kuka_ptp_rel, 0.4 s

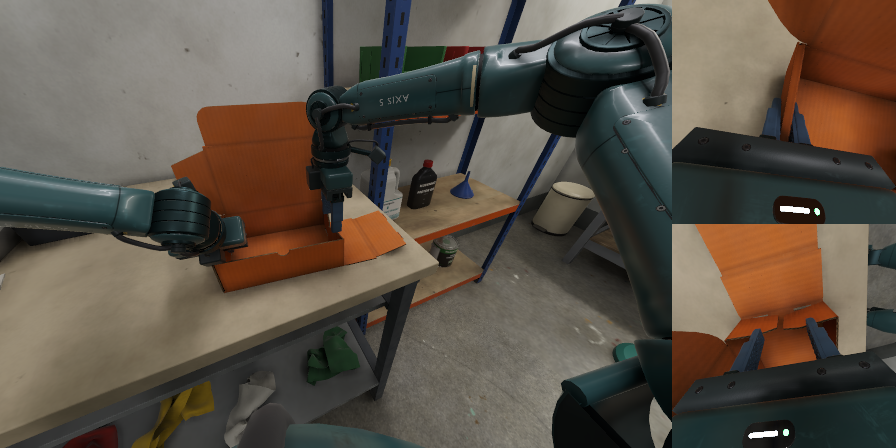R joints 121 20 -122 81 -57 77 -44, 513 -108 929, 0 0 -100, -100 -6 0, 59. L joints 121 28 -127 115 -115 60 -80, 519 118 884, 62 4 -78, 7 -100 0, 10. Torso joints 271. Base. Camera 111 -20 1214, 78 -19 -59, -24 -97 0

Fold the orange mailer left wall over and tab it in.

R: PTP_REL {A1 -0.12, A2 -0.09, A3 0.00, A4 -0.24, A5 0.03, A6 0.06, A7 -0.13}
R: GRIP(60.3)
L: PTP_REL {A1 -1.37, A2 -0.22, A3 -0.68, A4 -0.06, A5 -2.20, A6 -0.47, A7 1.81}
L: GRIP(8.2)
